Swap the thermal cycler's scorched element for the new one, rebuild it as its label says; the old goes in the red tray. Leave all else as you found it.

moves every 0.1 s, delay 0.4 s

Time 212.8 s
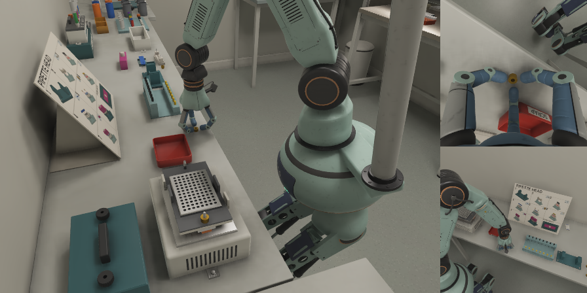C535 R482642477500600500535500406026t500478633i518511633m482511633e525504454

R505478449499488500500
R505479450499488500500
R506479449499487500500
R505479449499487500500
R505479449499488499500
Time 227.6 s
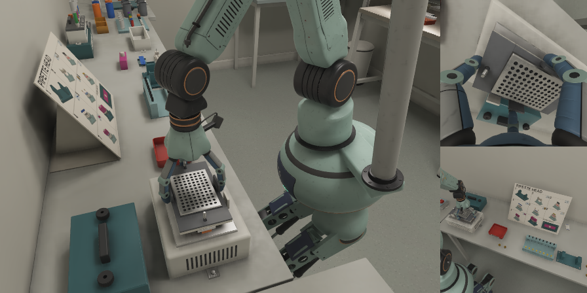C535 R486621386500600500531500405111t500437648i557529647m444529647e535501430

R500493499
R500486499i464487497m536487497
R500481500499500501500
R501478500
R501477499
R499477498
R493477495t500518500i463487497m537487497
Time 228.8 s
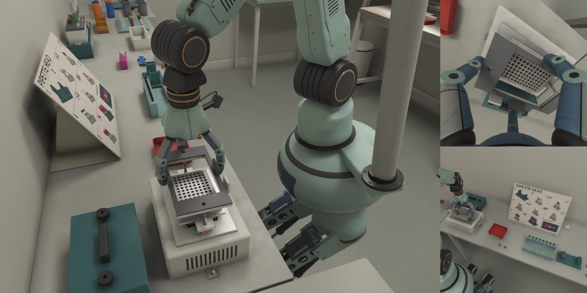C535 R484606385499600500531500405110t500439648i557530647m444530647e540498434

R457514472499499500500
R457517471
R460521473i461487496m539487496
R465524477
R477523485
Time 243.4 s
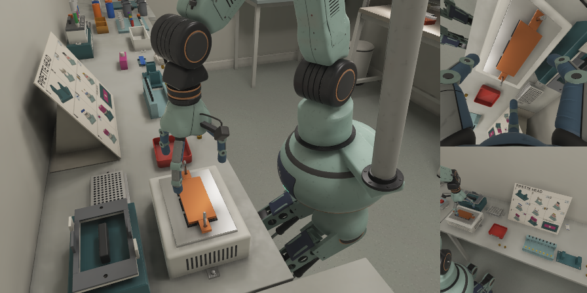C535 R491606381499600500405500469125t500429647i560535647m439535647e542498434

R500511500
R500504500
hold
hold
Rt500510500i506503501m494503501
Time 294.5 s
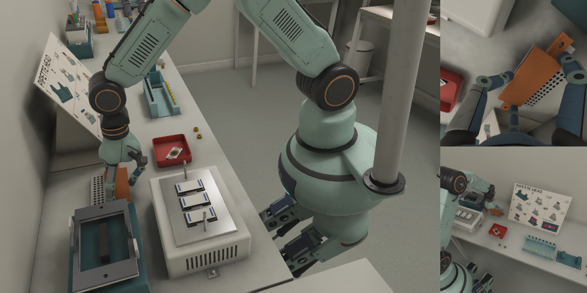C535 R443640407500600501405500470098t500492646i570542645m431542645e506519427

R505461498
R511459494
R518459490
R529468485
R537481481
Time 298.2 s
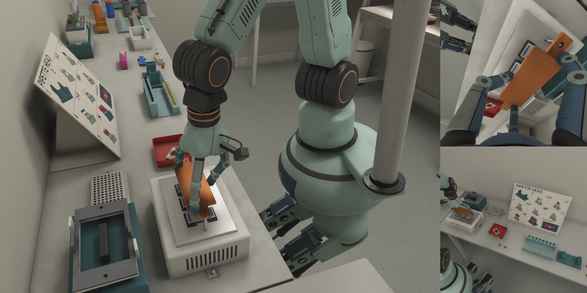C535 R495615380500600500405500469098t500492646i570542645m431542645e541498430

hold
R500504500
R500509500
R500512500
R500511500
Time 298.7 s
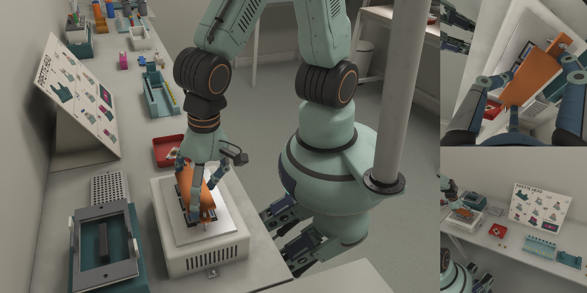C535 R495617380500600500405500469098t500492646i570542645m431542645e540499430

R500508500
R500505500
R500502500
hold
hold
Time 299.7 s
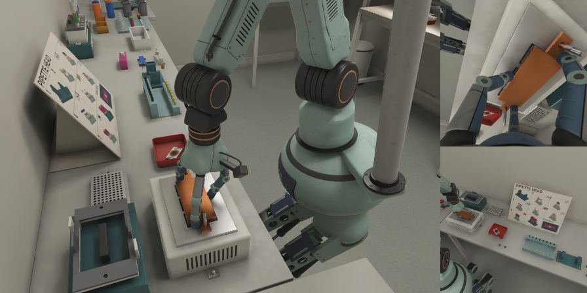C535 R495624380500600500405500469100t500490646i571542645m430542645e537500427

Rt500502503i493495506m507495506
Ri494495505m506495505
Rt500504499i496497503
R500500500500499500500t500510495
Rt500507496m501499501
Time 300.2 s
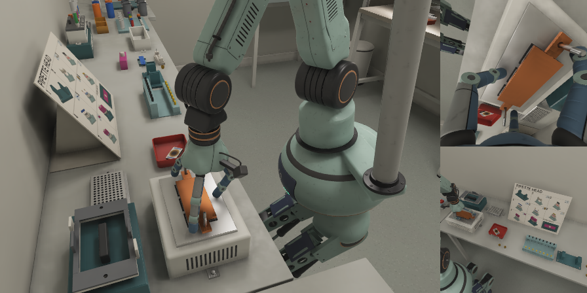C535 R495624380500600500405500469127t500478646i583549639m417549638e537500427

Rt500501500
Rt500495503
R500499500t500480504i479488506m521488506
R500493500t500456502i473484504m527484504
R500485500t500450501i487492502m513493502
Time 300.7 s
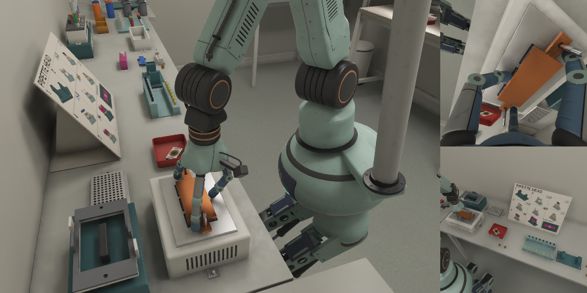C535 R495624380500600500405500468113t500487643i578545643m422545642e537500427

R502478501t500457499i497498502m503499502
R503473501i496499503m504500503
R501474501i501501501m499502501
R498476501i501501500m499501500
R489477503
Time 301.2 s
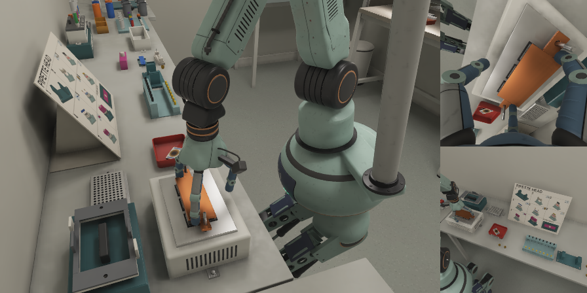C535 R494619380500600500405500468130t500432648i565537646m434537646e539499429

R479480507i501501500
R466488511
R456495515501501500500
R451499516
R451500517
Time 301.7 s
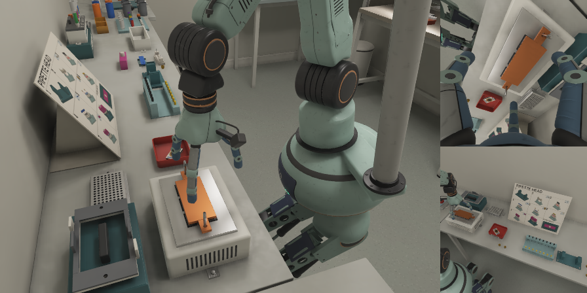C535 R490606382500600499405499468139t500422646i567539647m433539647e544497434

R452502516
R452503516
R452506516
R452510516
R453514515500501501500
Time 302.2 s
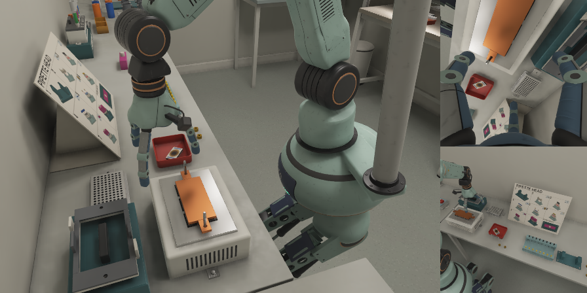C535 R465604390500600500405500469140t500422646i568539647m433539647e532502430

R457519514
R463529512
R470538510
R477543506
R484542504
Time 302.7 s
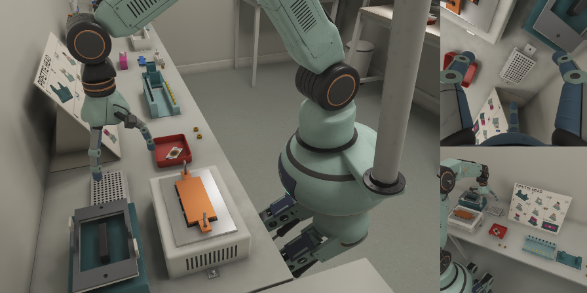C535 R439611399500600500405500469140t500422646i568539647m433539647e514513427

R490535503
R495523502
R499511500
R500503500500500500500
R500500500
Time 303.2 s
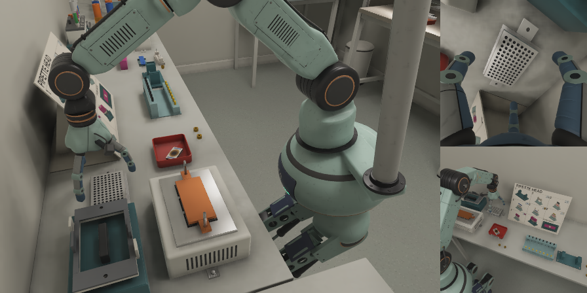C535 R428632403500600500405500469140t500422646i568539647m433539647e500526425

hold
hold
hold
R500504500
R500509500
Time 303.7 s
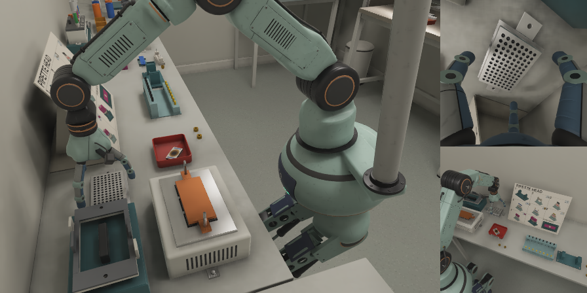C535 R427635403500600500405500469140t500422646i568539647m433539647e499527425

R500513500
R500513500
R501511500
R500507500
R500503500
hold
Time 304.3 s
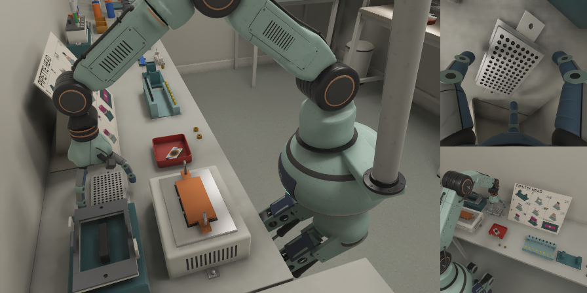C535 R427640403500600500405500469140t500422646i568539647m433539647e497529424

hold
Rt500513500i488493501m513493501
Ri478487504m523487504
Rt500512500i479487502m522487502
Rt500506500i480488500m521487500
Rt500511499i479486498m521485498
Rt500513499i478484497m521482496
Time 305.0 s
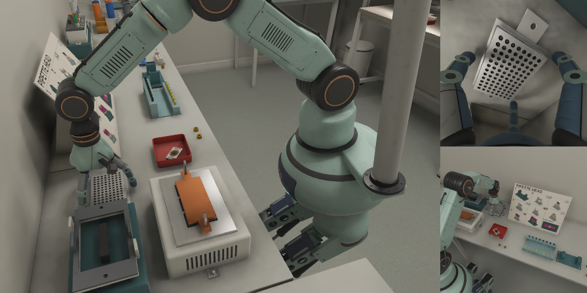C535 R427641403500600500405500469124t500430647i561535648m440535648e497530424

Rt500519498i480481494m518480494
Rt500529498i485480494m513479494
Rt500537498i492479493m507478493
Rt500543500i497478493m503477493
hold
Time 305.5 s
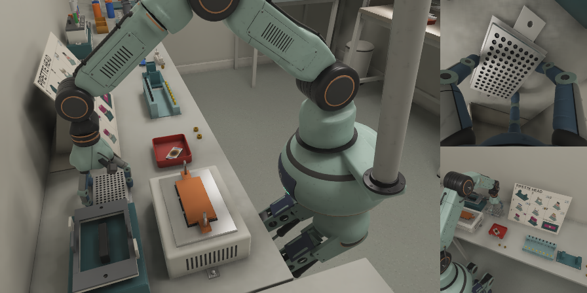C535 R427641403500600500405500469087t500430645i535525649m466524648e497530424

hold
R500491500t500511503i504496501m496496501
R501480500500499500500t500519504i507493502m494494502
R502464499500497500500t500526504i510490502m491491502
R505452499500495500500t500530502i509485500m493486500
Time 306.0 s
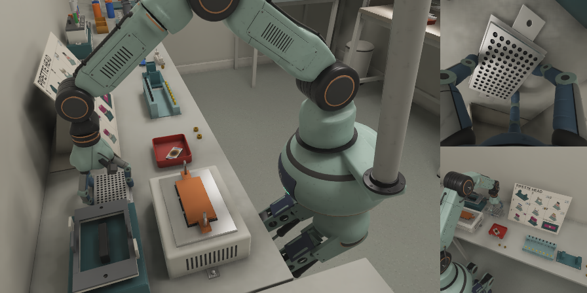C535 R427641403500600500405500469084t500430645i533524646m467523646e497530424

R507446498500491500500t500531500i505481497m496481497
R510451497500487499500t500500499i496499499m504499499
R516458495500479499500t500484499i493508500m506507500
R522465493500471500500t500481499i494510500m505510500
R526477491501465500500t500487499i496506500m503506500
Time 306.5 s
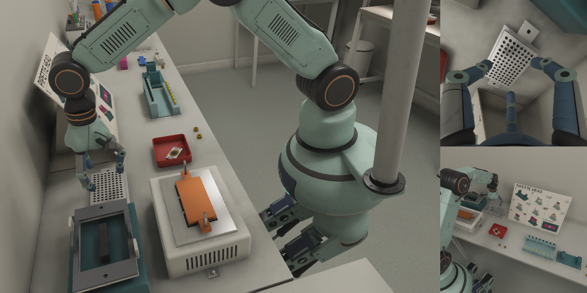C535 R429622402499600500408499462071t500459648i544511647m457512647e505521426

R529487490501461499500
R529492490500460499500
R529492490500460500500
R529494490500460500500
R530496490501460499500
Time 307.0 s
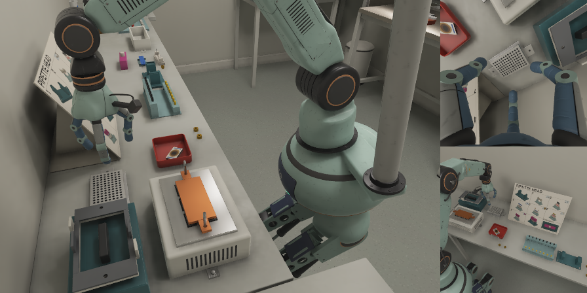C535 R441606398500600500442500418080t500439647i536520647m464520647e517510427

R529498490501460499500
R530499489500460499500
R530500490500460500500
R529500490500459500500
R529499490500460499500
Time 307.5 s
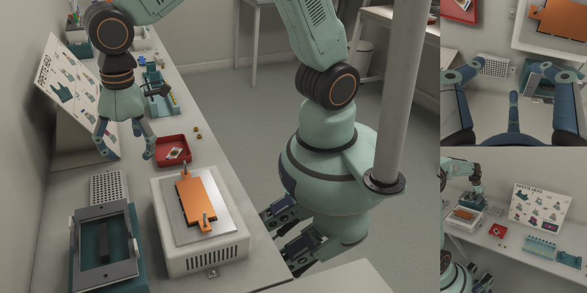C535 R457603392500600500515500401080t500439647i536521647m464521647e528504429

R529499490500460499500
R529500490500460500500
R529500490500461500500
R530500490501460499500
R529500490501460499500
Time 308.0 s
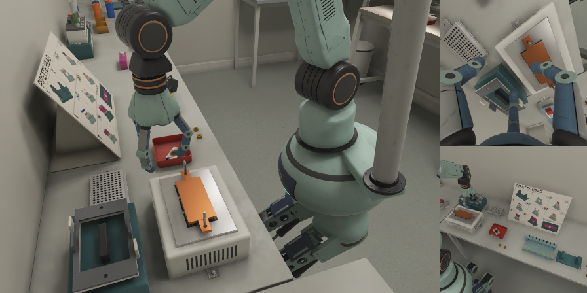C535 R474602387500600500579500439080t500439647i536521647m464521647e537499431

R528504490500462500500
R525508491499466500500
R516512495500477499500
R508514497500489499500
R503510499500496500500
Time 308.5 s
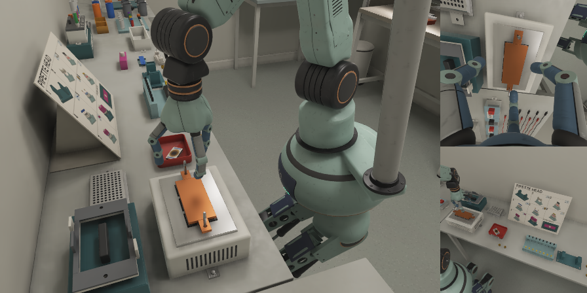C535 R490603381499600500600501509080t500439647i536521647m464521647e544497434

hold
hold
R499500500
hold
hold
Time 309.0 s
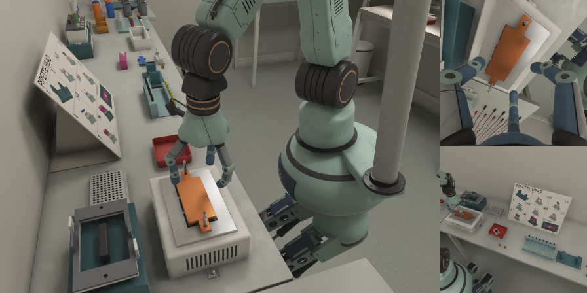C535 R495608380499600500595501532080t500439647i536521647m464521647e544497433

hold
R495497502500507500500t500499500i518511500m482510500
R489494504500516500500t500487500i529517500m471516500
R480493507500527500500t500483500i528516499m472516499
R474492509500535500500
R470494510500540500500
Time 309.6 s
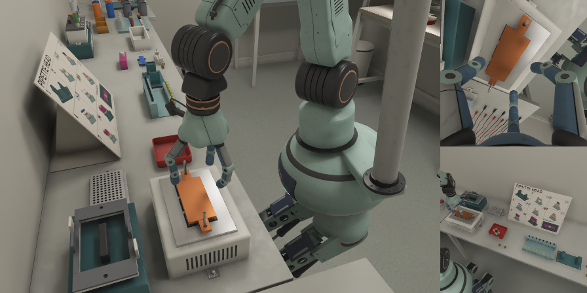C535 R494608380500600500595500530081t500439647i536521647m464521647e544497433

R469498510499541500500
R469500511500542500500
R469500511500542500500
R469500510500541500500
R469501511500541501500
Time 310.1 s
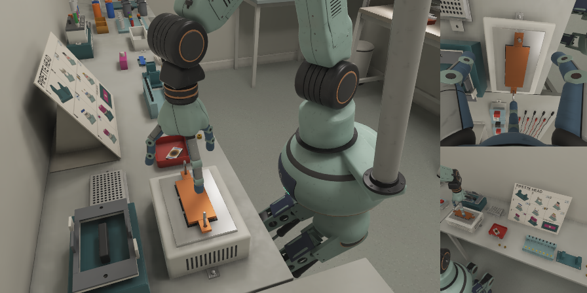C535 R481605384500600500596500471139t500422647i567539646m433539647e539499432

R469503511500542501500
R469504511500542500500
R469505510500542500500
R469506510500542501500
R469506511500542501500
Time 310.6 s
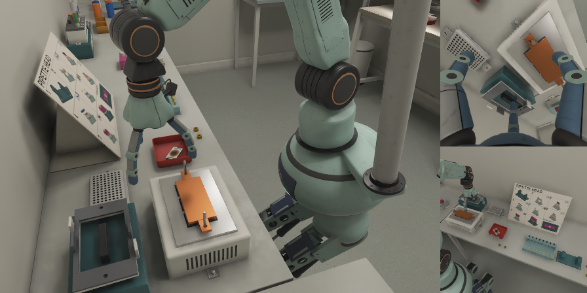C535 R464605390500600500547500412140t500422647i567539646m433539646e530503429

R469506511500541500500
R469509510500541500500
R470514510500541501500
R472524510500538501500
R474534509500535500500
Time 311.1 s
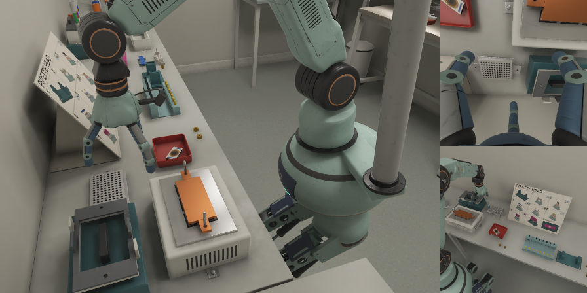C535 R447608396500600499469500405140t500422647i567539646m433539646e519509427

R477542507500531500500
R481543506500526501500
R487536504500518501500
R493525502500509501500
R498513501
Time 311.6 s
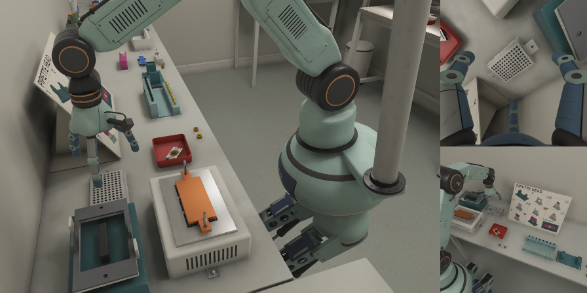C535 R432621401501600500414501448140t500422647i567539646m433539646e504521426

hold
hold
R500499500500500500500
hold
hold
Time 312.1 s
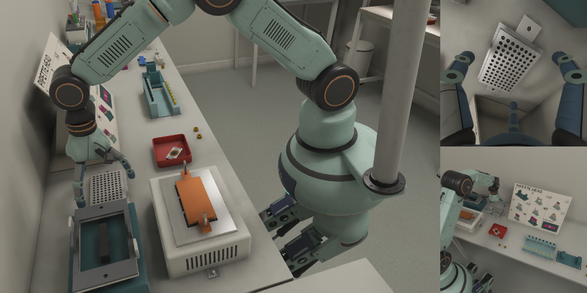C535 R427635403500600500405500469140t500422647i567539646m433539646e499527425

hold
R499504501
R498509502500501500500
R499512501
R500513500
R500511500
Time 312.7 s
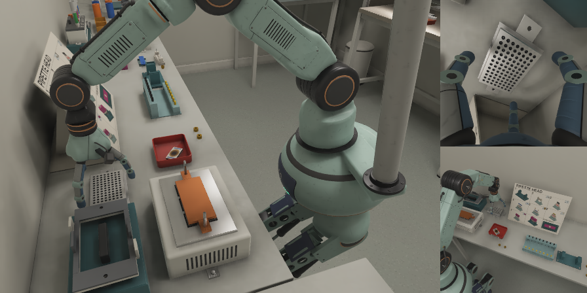C535 R427635403500600500405500469140t500422647i567539646m433539646e498528425

R500507500
hold
hold
hold
Rt500512501i487492502m513492502
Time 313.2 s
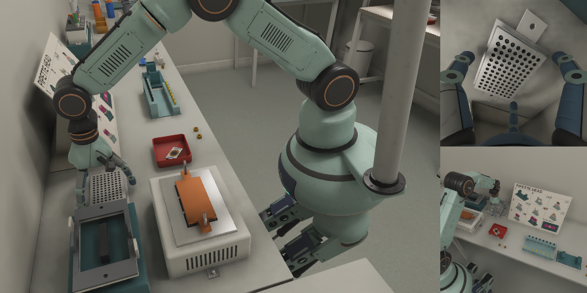C535 R427641404500600500405500470140t500422647i567539646m433539646e496530424

Ri480488503m520488503
Rt500511500i480489502m519489502
Rt500510499i482490499m519489499
Rt500510499i482488498m520488498
Rt500512499i482486497m520485497
Rt500519498i483483495m518482495
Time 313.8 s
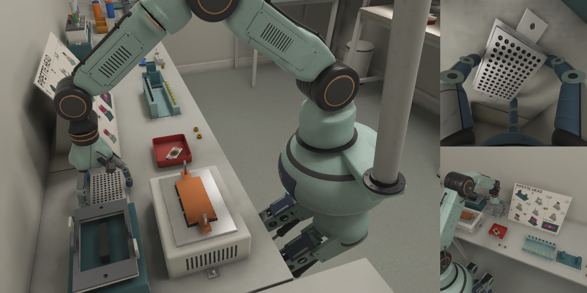C535 R427641403500600500405500470108t500433648i551530649m449530649e496530424

Rt500528498i487481494m513481494
Rt500537497i491480494m508480494
R500499500t500547495i495479494m503478493
hold
hold
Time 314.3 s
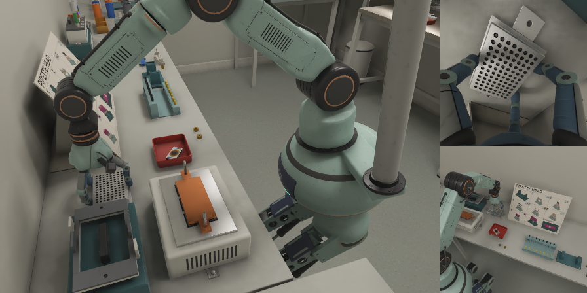C535 R427642403500600500405500470088t500430644i535524647m465525647e496530424

R500494500t500518503i507495502m494495502
R500489500t500527504i512492503m491493504
R500486500t500535503i515488503m489488504
R500486500t500540500i513481501m491481502
R500490500t500542495i504475498m497475498
R500495500t500541492i497472496m502472496
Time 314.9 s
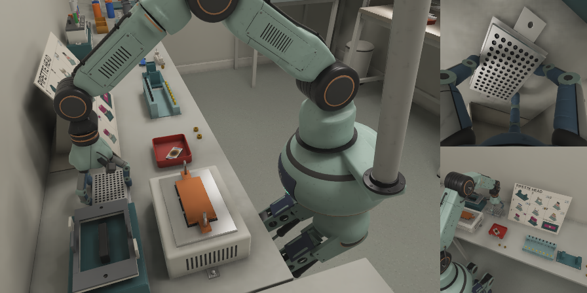C535 R427641404500600500405500470090t500433645i537528646m462527646e497530425

R500501500t500486498
R500503500t500466502
Rt500470502
hold
Rt500497500
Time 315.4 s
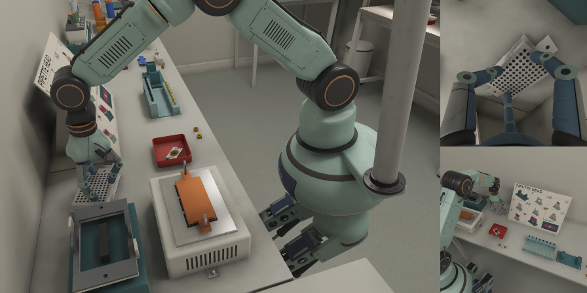C535 R427636403500600500405500470062t500477643i547505646m454505647e498528425

hold
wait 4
R500501500
hold
hold
hold
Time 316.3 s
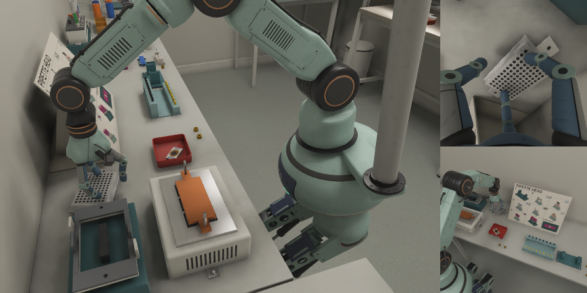C535 R427636403500600500405500470081t500442646i544502645m457503646e498528425

R498497500500502500500t500496500i510524501m489525501
R494494501500504500500t500487500i519529501m480530501
R486496501500510500500m482524500
R480499501500516500500i509514499m491513499
R481500501500515500500t500498500m498506499
R485501501500511500500i500504500
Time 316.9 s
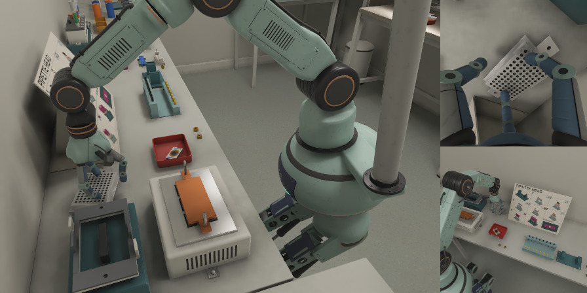C535 R426636403500600500404500472092t500440646i548515647m452516648e498528425

R492500500500506501500
hold
hold
R500500500500500500500
hold
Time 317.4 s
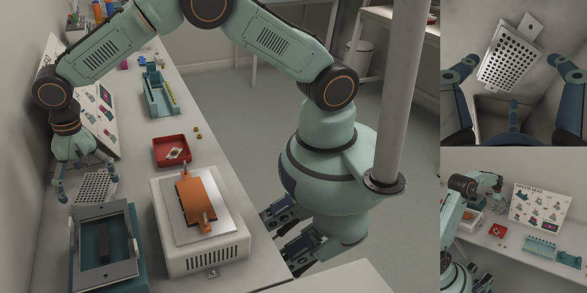C535 R418635404501600500400501493124t500429646i561535646m439535647e493534425

Rt500494500i492496500m508496500
Rt500491500
Rt500492500m506497500
hold
hold
hold
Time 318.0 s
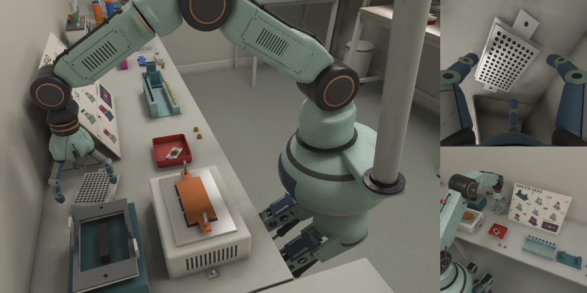C535 R417635404500600500400500495122t500426646i557533647m443533647e493535425

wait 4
R500508500
R499515500
R499516500
R500512500
R500506500
hold
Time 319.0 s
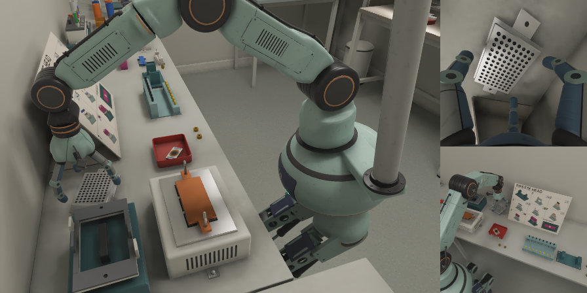C535 R417638404500600500400500495120t500420646i554531646m446531647e492536424

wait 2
Rt500511500i482489500m518489500
hold
Rt500511500i486492500
Rt500510500i491494500m510494499
Rt500514500i490491499m511491498
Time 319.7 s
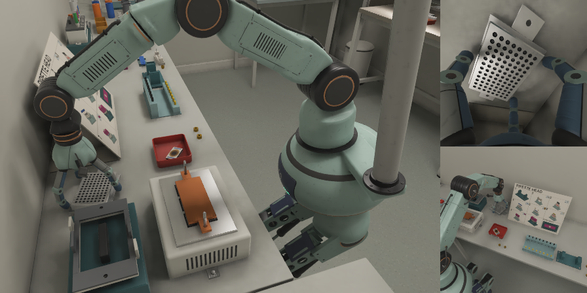C535 R417642404500600500400500495119t500420647i553531646m447531647e491538424

Rt500520500i489488498m513488497
Rt500526499i489486496m512485496
Rt500527501i490483495m510482496
Rt500528503i491481495m507480496
hold
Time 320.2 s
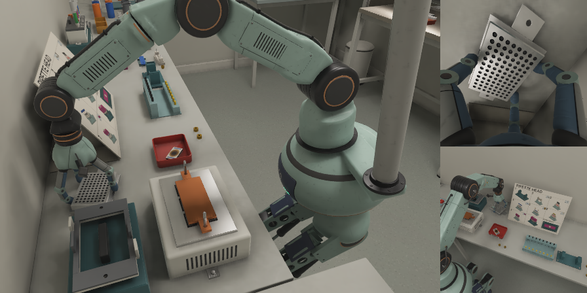C535 R417642404500600500400500495089t500429645i536524647m465524647e491538424

hold
hold
hold
hold
hold
hold
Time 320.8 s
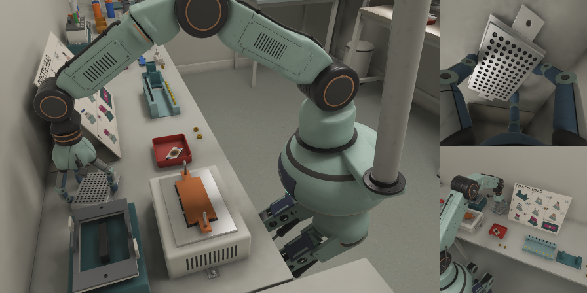C535 R417642404500600500400500495087t500429645i534523646m466523646e491538424

R501496500
R501494500
R500492500
R500492500
hold
R500495500
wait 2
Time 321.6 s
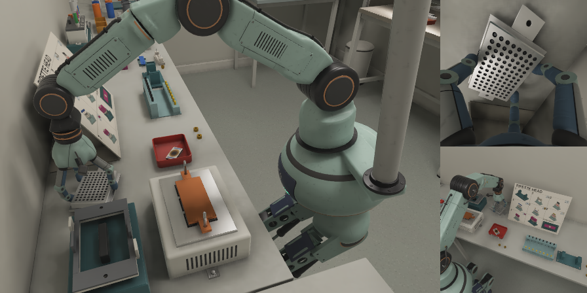C535 R417640404500600500400500495087t500429645i534523646m465523647e492536424

R500498501500500499500
hold
hold
hold
R501490500
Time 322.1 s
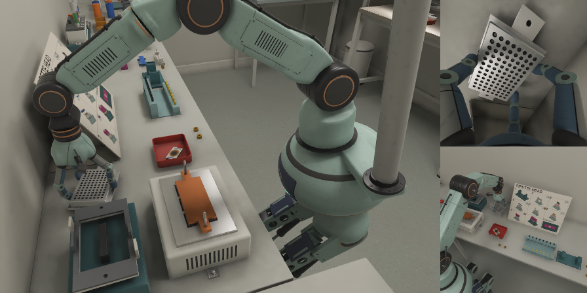C535 R417639404500600500400500495087t500429645i534523646m465523647e492536424

R501481500
R501475500
R501473500
R500471500
R500472500
R500471500
